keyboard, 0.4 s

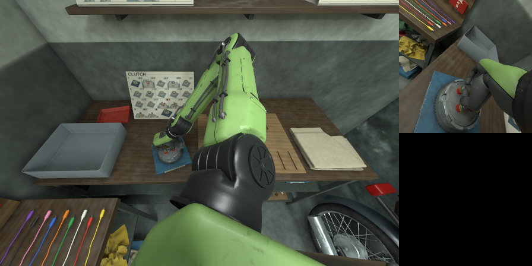R -174 583 348, -1 100 6, -100 -1 -1, 5, tips 17 32 106, 18 62 108, 6 43 72, -10 40 64. Base. Head -66 52. Camera 679, 0 79 61, 100 0 0

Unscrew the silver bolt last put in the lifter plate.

> d1 k5 e15 l2 middle 0 0 1 ring 0 0 1
